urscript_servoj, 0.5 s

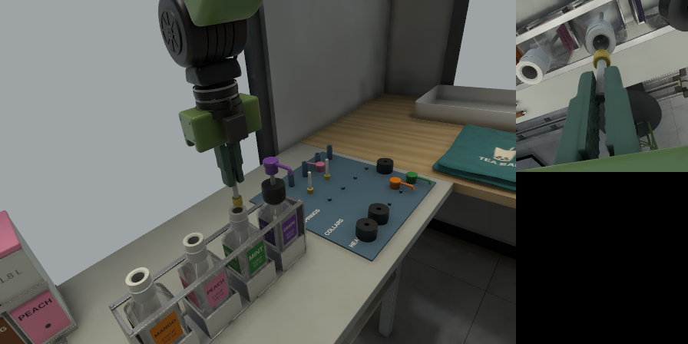R joints -10 31 95 0 54 0, 840 137 238, 0 0 -100, 17 -98 0, 8. Torso joints 543. Base. Camera 423 266 500, 80 -34 -49, -45 -89 -13
servoj([-0.1735, 0.5400, 1.6647, 0.0023, 0.9395, -0.0034])
rq_move(237)
set_torso([0.543])
set_base([0.000, 0.000, 0.0000])

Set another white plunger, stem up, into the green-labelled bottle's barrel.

servoj([-0.1725, 0.5665, 1.6666, 0.0023, 0.9113, -0.0044])
rq_move(243)
set_base([0.000, 0.000, 0.0003])
